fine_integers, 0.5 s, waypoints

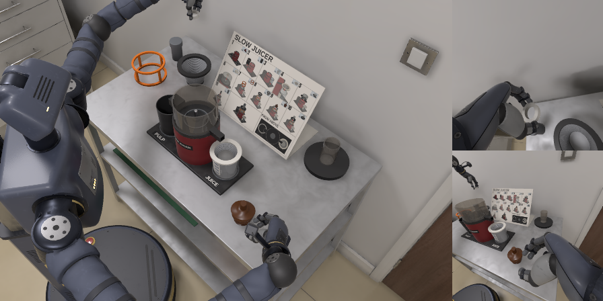R 537 -225 231, -41 49 -77, 77 64 0, 26, tips 15 26 124, 24 67 126, 6 67 125, -10 40 66, -21 39 60. L 504 675 280, 0 1 -100, -53 -85 0, 37, tips 16 -19 124, 24 -71 125, 6 -71 125, -10 -43 56, -22 -42 51. Base. Camera 364 -697 1245, 12 59 -80, 98 -19 1
53716,-22514,23070,-10502,-22510,-3777,2581,1514,2644,12449,2389,6711,12552,583,6739,12533,-963,4016,6586,-2109,3885,5979,50432,67516,28022,-30150,8622,38,3672,1574,-1897,12442,2367,-7051,12521,626,-7087,12536,-1036,-4263,5591,-2184,-4150,5094,0,0,0

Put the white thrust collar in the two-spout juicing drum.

53722,-22524,23067,-10508,-22514,-3779,2612,1527,2642,12451,2388,6716,12550,582,6744,12530,-967,4024,6592,-2071,3958,5916,48307,56927,30765,-28273,13782,4,2228,1699,-3382,12149,2272,-6402,12435,609,-6437,12342,-1014,-4254,5588,-2143,-4147,5089,1,0,-2
